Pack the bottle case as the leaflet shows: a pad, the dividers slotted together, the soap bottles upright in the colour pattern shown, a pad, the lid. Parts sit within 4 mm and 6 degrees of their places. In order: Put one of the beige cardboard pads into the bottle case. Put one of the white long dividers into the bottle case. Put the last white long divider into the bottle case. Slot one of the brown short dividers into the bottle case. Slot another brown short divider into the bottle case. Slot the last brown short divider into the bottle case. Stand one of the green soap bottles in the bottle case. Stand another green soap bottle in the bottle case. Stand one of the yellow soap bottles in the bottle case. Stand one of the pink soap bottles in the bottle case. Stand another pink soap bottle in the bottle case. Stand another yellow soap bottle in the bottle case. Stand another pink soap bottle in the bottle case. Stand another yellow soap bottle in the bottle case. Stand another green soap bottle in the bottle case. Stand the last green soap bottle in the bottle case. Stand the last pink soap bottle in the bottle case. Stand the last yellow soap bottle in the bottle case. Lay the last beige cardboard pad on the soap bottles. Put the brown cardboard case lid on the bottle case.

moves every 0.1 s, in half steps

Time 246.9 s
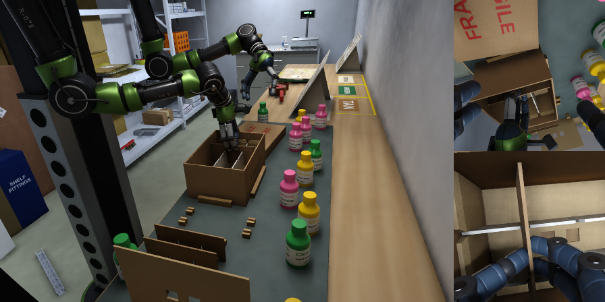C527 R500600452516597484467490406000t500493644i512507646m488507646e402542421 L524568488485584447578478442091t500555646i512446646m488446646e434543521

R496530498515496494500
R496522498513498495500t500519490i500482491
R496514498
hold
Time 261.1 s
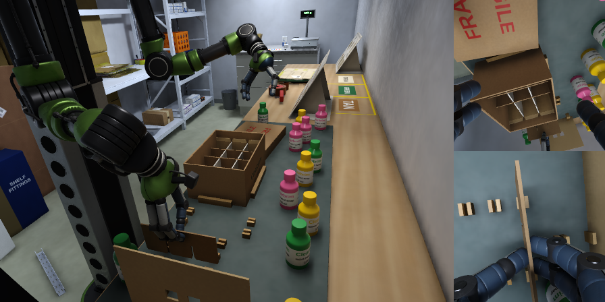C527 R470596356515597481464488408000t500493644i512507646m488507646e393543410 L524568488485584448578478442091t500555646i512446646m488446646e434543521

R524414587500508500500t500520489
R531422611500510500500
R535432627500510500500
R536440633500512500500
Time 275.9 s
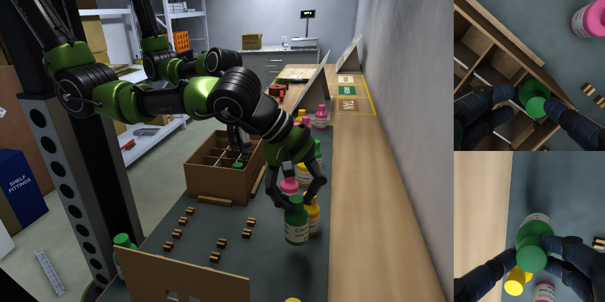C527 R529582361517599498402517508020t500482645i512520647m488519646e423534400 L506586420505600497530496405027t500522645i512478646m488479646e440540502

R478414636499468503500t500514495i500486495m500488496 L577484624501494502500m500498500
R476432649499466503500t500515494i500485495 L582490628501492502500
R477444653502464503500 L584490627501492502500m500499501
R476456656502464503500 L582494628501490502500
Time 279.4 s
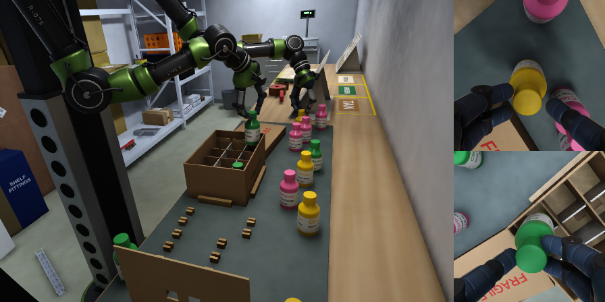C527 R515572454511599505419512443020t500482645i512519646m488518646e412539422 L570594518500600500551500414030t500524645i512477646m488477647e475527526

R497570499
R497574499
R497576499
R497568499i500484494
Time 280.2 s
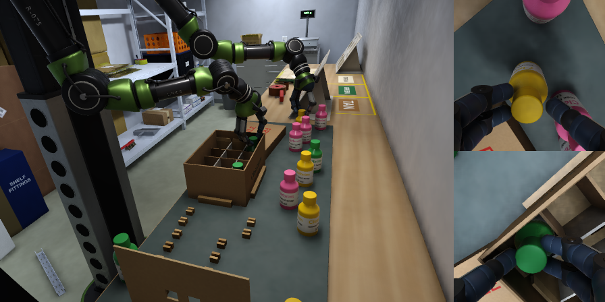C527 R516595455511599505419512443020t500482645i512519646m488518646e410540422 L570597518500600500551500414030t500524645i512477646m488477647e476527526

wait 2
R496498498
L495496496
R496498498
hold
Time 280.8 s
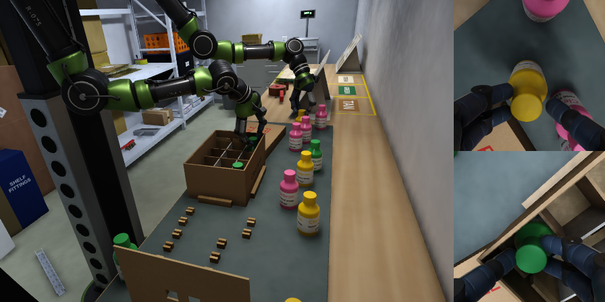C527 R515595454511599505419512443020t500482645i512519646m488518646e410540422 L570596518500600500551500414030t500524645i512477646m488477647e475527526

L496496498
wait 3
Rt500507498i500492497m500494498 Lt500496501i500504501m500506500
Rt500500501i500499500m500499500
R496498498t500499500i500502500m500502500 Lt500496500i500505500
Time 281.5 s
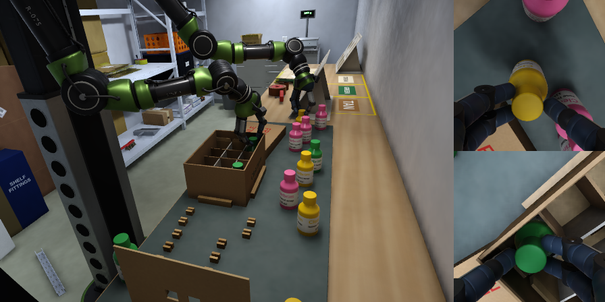C527 R515595454511599505419512443021t500481645i512519647m488518646e410540422 L570596518500600500551500414025t500522646i512479647m488480647e475527525

Rt500498500i500503500m500503500 Lt500494500i500506500m500506500
Rt500497499i500503500m500503500 Lt500499500i500501500m500506500
Lt500496499i500504499m500503499
Rm500502500 Lt500490496i500509497m500507497
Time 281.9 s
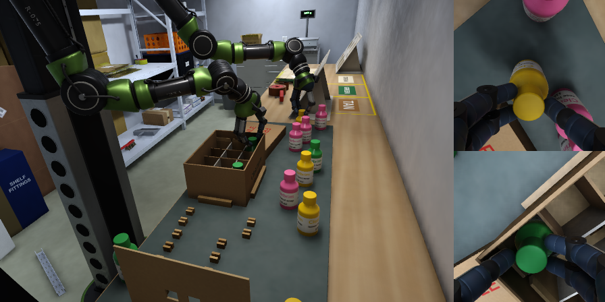C527 R515595454511599505419512443028t500478645i512523647m488522646e410540422 L570596518500600500551500414022t500521646i512481647m488483647e475527525

Rm500501500 Lt500483493i500513495m500511495
R497484499t500499500 L497478499t500483493i500513495m500512495
R497458499 L496444498500504500500i500514495m500513495
R504440479500496500500t500499501m500501500 L491404492502510499500
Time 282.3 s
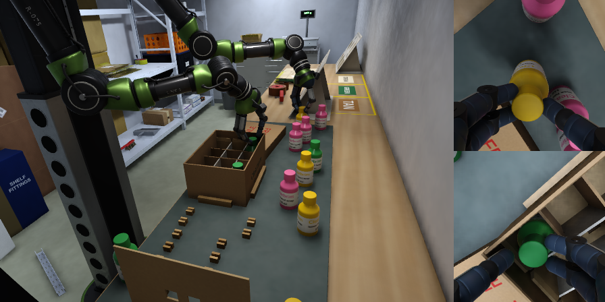C527 R515591454511599505419512443029t500477645i512523647m488523646e410540422 L570591518500600500550500413019t500519645i512481647m488483647e475528525

R518442442498492504500 L482370480502518499500
R534456402496486505500t500499500 L468356463503524501500
R545472376495482507500 L454356443501530502500
R550486361496478509500 L440370423501532502500
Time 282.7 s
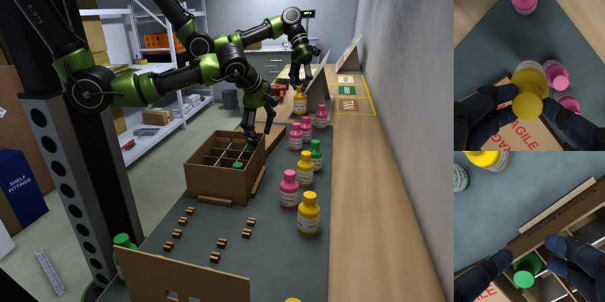C527 R522584438508600504424509436030t500476645i512523647m488523646e416538419 L565567511501600501536500407019t500518645i512482647m488483647e473529523

R553492358496476509500 L428388405501534502500
R549500360493476508500 L416408392501534502500
R546504366493478508500 L405428381502536503500
R540512381495482507500 L399448375502536503500
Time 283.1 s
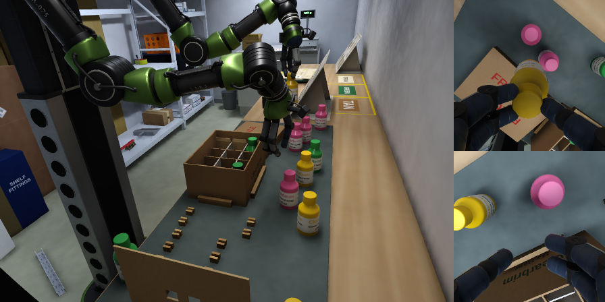C527 R531584413502600502433502426031t500476645i512523647m488523646e430532412 L551552492501600502516501401019t500518645i512482647m488483647e469531517

R533520403496486505500 L398466372501538502500
R521522435 L396482368499538503500
R509514467498496501500 L396496368499536503500
L396508368499534503500
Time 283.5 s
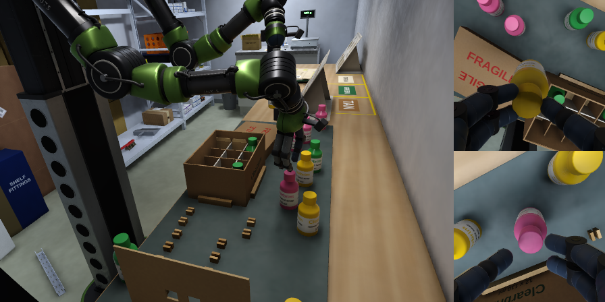C527 R535588402499600501437500422031t500476645i512523647m488523646e438527406 L533549470501600502494502400019t500518645i512482647m488483647e462534510

R499498498 L395522371501534502500
L399534375501532502500
L405550381501530502500
L420560400498526501500
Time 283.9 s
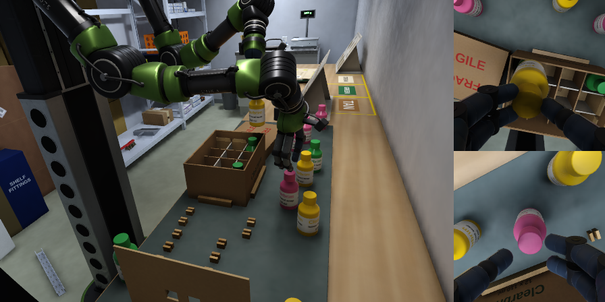C527 R535588402500600500437500422031t500476645i512523647m488523646e439527406 L516556448501600503475504403019t500518645i512482647m488483647e454536503

L440566426498520501500
L461556455498514501500
L479534480
R497498502
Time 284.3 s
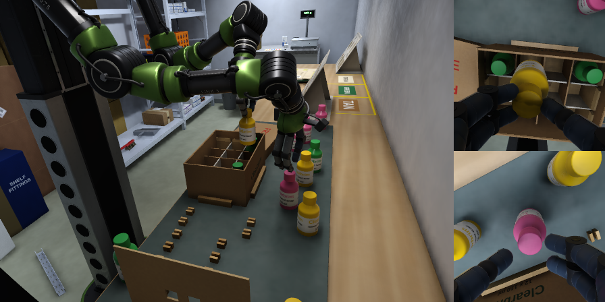C527 R535588402500600500437500422031t500476645i512523647m488523646e439527406 L510565440501600503468503405019t500518645i512482647m488483647e449538502

hold
hold
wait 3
R499498503 L499498503
hold
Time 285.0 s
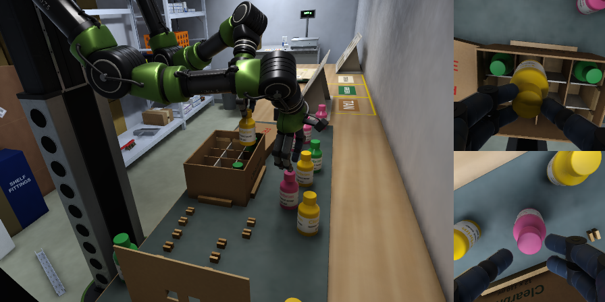C527 R535588402500600500437500422031t500476645i512523647m488523646e439527406 L510565440501600503467503405019t500518645i512482647m488483647e449538502

hold
L498498501
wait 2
R497516502 L498520501
R497534502499500498500 L497540502501500497500
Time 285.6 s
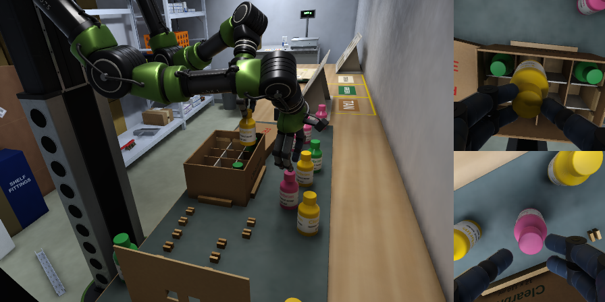C527 R535588402500600500437500422031t500476645i512523647m488523646e439526406 L510565440501600503467503405019t500518645i512482647m488483647e449538503

R497546502 L497558502
R498542501 L498562501
R498526501 L498566501
R498512501 L500570500
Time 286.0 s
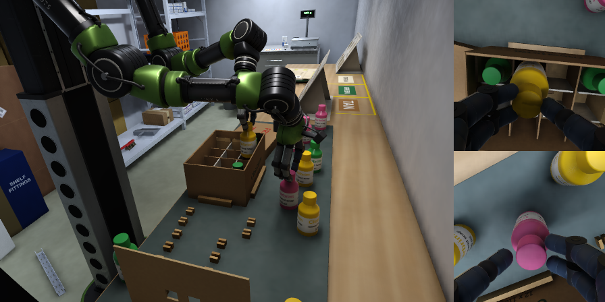C527 R535595403500600500437500422031t500476645i512523647m488523646e439526406 L510575440501600503468503405019t500518645i512482647m488483647e446539504

L498574501
L498576501
L497566502
L498550501
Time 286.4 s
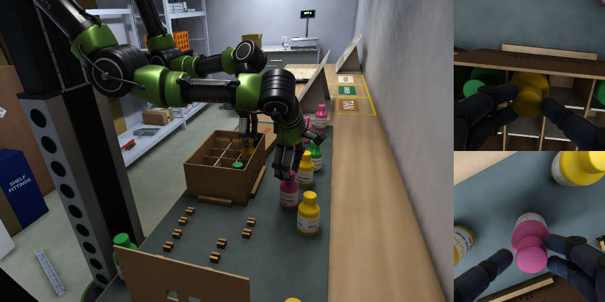C527 R535596403500600500437500422031t500476645i512523647m488523646e439526406 L510590440501600503467503406019t500518645i512482647m488483647e445539505

L498528501t500486495i500514495m500514495
hold
hold
hold
Rt500503500i500495500m500496500 Lt500489496i500511496m500510496
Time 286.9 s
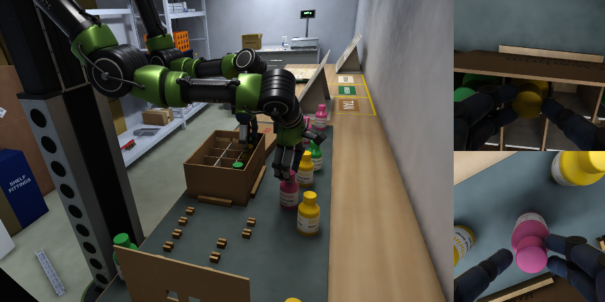C527 R535596403500600500437500422031t500476645i512523647m488523646e439526406 L510594440502600503468503405019t500519645i512482647m488484647e444539505

Rt500504500m500495500 Lt500496499i500504499m500504499
Ri500494500 Lt500501500i500499500m500499500
Rt500504500i500494499m500495500 Lt500502500i500498500m500498500
Rt500499500i500499499m500495500 Lt500503500i500497500m500497500
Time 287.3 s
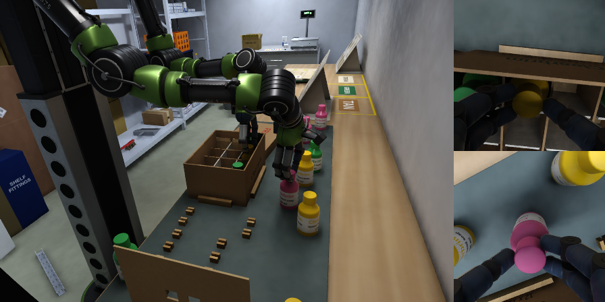C527 R535596403500600500437500422023t500479645i512518647m488519647e439526406 L510593440502600503468503405023t500521645i512480647m488482647e444539505

Rt500501500i500498499m500499500 L498500501t500504500i500496500m500496500
Rt500507498i500494498m500496498
Rt500513495i500490497m500493497 Lt500501500
R498494501t500512496i500491497 L498494501m500497500
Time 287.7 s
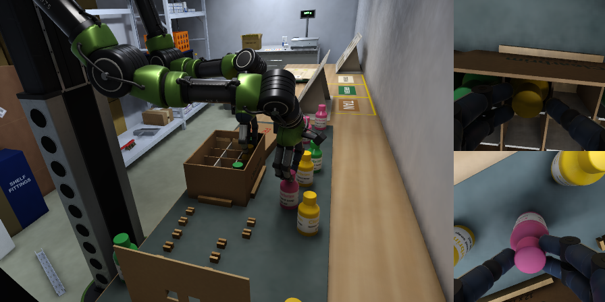C527 R535596403500600500437500422020t500480645i512517646m488518646e439526406 L510594440502600503468503405029t500524645i512476647m488478647e444539505

R497470502500498500500m500492497 L503470505500498500500t500501500
R493438504500496500500i500491497 L513446515500490500500t500501500
R485408511500492500500 L543442543498472501500
R473388522498488501500i500490497 L574456573498454501500
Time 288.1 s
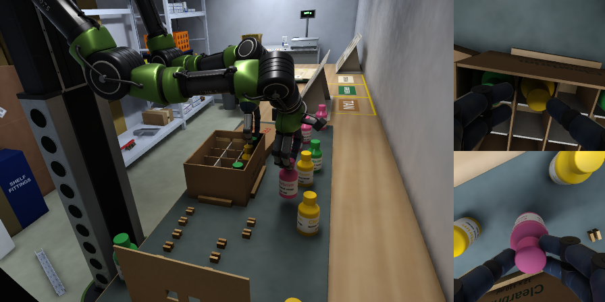C527 R534588403500600500439500421020t500480645i512517646m488518646e438527406 L513587443501600503473503404031t500525645i512476647m488476647e445539506

R455384539498482501500t500512496i500489497m500490497 L602472599497436499500
R439390555499480503500t500514495i500488496m500489496 L615484610497426499500
R421406568499478503500i500487496 L617492613499420498500
R412422575498478504500 L617498613499418498500
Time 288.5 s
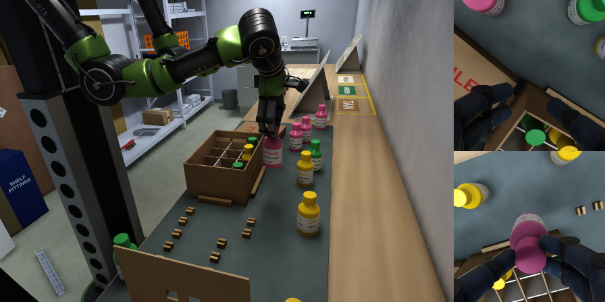C527 R525569411500600499448499415020t500481645i512517647m488517646e432531410 L532583460500600501515501401031t500525645i512476647m488476647e450539510

R406446578498478504500 L615504610499422498500
R408468577499482503500 L608510605499428498500
R422494565499486503500 L590518587499440498500
R439514551501488502500 L570524566499456498500
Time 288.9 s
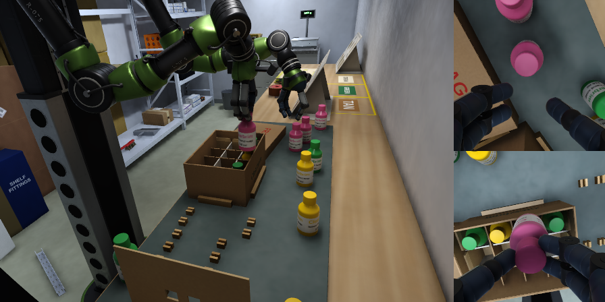C527 R508562425500600497459497409020t500481645i512517647m488517646e421536414 L553585480499600500559500419031t500525645i512476647m488476647e458536513

R464516530 L541520539501474497500
R482510513501496502500 L519510517
hold
hold
